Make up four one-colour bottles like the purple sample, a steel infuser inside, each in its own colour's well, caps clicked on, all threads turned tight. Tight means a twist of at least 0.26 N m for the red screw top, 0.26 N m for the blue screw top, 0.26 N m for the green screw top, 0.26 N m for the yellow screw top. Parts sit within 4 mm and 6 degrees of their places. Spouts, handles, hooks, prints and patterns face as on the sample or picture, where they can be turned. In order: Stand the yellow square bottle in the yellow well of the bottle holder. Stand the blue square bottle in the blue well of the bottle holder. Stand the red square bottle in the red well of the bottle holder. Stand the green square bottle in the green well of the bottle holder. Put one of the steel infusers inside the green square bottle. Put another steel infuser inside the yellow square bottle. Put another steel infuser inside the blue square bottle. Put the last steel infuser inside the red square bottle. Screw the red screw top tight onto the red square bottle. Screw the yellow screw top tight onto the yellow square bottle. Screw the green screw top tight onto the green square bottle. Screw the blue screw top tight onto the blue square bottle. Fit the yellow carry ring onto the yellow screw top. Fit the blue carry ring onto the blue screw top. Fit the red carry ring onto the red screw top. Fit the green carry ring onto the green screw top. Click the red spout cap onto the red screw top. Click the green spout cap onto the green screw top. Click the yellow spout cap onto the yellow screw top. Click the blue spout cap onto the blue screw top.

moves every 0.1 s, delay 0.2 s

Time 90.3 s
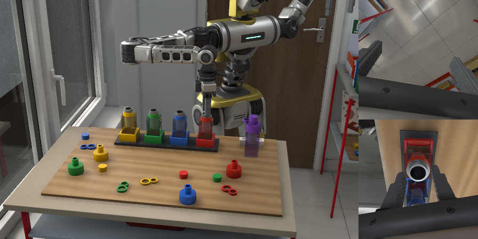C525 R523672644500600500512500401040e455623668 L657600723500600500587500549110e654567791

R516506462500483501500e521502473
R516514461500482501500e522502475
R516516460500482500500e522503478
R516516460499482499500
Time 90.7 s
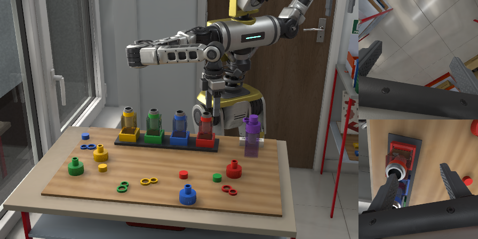C525 R529668631500600500532500405067e463624658 L657600723500600500587500549110e654567791

R515516460499482500500
R515516460499483500500
R516517460500483500500
R516518461500482500500
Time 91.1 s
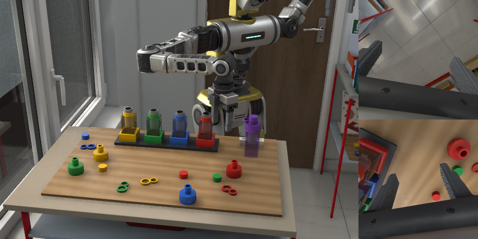C525 R535674617500600500553500415067e473626649 L657600723500600500587500549110e654567791

R515520462499483500500
R512522470499487500500
R507524482499492500500
R502519492499496500500
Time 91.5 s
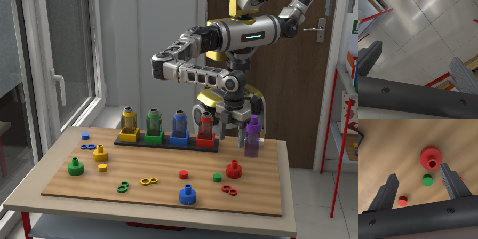C525 R543682598500600501575501434067e486629642 L657600723500600500587500549110e654567791

R500510497
hold
hold
hold
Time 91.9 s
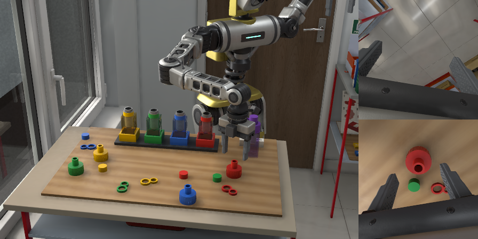C525 R545690593500600500580501440067e491632640 L657600723500600500587500549110e654567791

R500509500
R500519500
R500528500
R500530500
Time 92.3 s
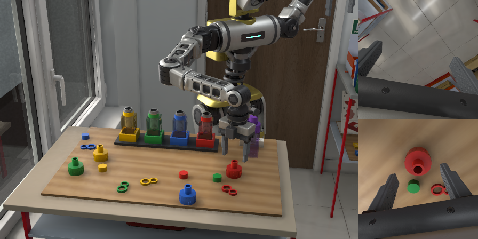C525 R545691593500600500580500440067e491632640 L657600723500600500587500549110e654567791

R500526500
R500519500
R500511500
hold
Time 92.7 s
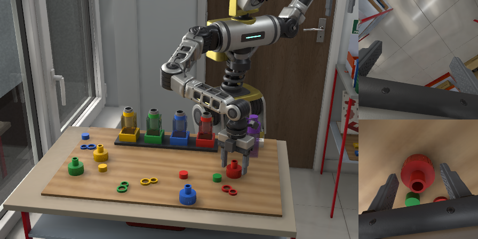C525 R545704593500600500580500440067e492637641 L657600723500600500587500549110e654567791

hold
R500500501500500500477
hold
hold
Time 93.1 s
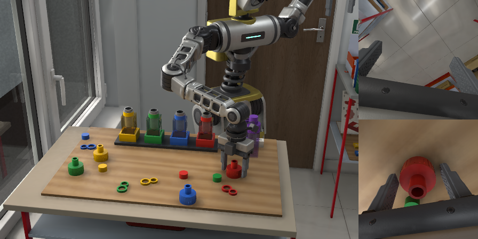C525 R545706593500600500580500440067e493638641 L657600723500600500587500549110e654567791

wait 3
R499487500
R499473502500498500500e492486501
R496462511500490499500
R492459521500482500500
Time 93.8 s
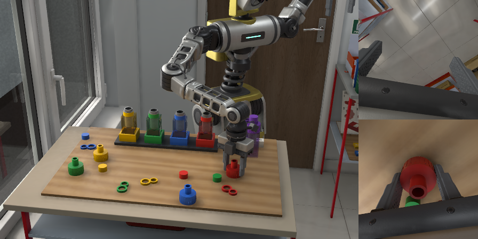C525 R545706593499600500580500440050e492637641 L657600723500600500587500549110e654567791

R488463530500473500500
R485469537501466500500
R484473541501463500500
R484473542501463500500
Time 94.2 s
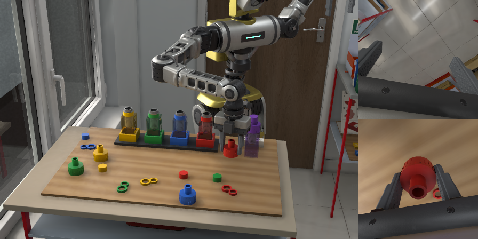C525 R542689599500600499590499456050e483630644 L657600723500600500587500549110e654567791

R483473543501463501500
R483473542501462501500
R484473542501462500500
R484474542501462500500
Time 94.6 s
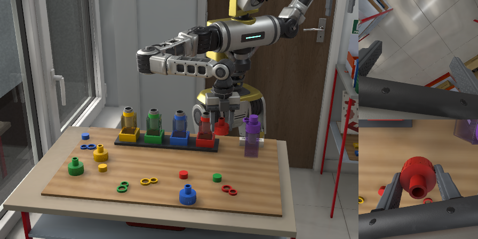C525 R534676619500600499599500516050e470626652 L657600723500600500587500549110e654567791

R483476542501463500500
R485480539501466500500
R490494526500476500500
R495508513500487500500
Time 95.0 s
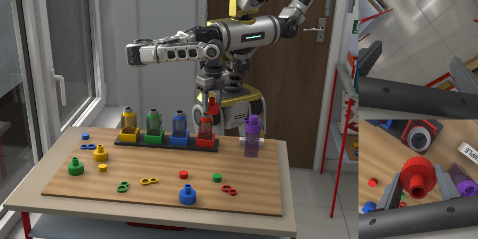C525 R526665637500600500575500566050e460623662 L657600723500600500587500549110e654567791

R498511505501494500500
R499506502
hold
hold
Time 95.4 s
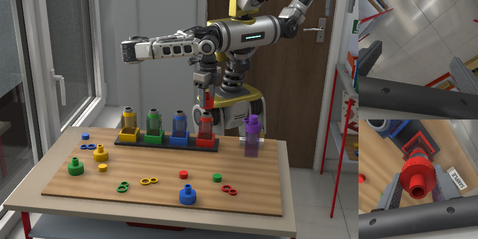C525 R523665644500600500558500582050e456623667 L657600723500600500587500549110e654567791

hold
R500509500
R500517500
R500520500
